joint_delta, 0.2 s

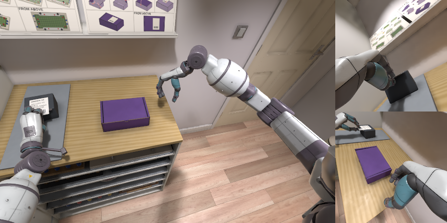R joints 88 36 -52 94 72 -83 23, 768 -89 1022, -30 11 -95, 84 50 -21, 58, tips 21 19 153, 29 97 155, 6 97 154. L joints 64 64 -57 88 -68 -30 139, 888 495 969, 88 0 -48, -48 1 -88, 0, tips 22 -47 152, 29 -67 155, 5 -68 154. Torso joints 467. Base. Camera 226 276 1630, 55 -39 -74, -44 -89 14

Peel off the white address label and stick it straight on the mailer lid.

R500500500500500500500501t500500500i500500500m500499500 L501502500502507502495499t501493498i500507497m500504499 B500500500
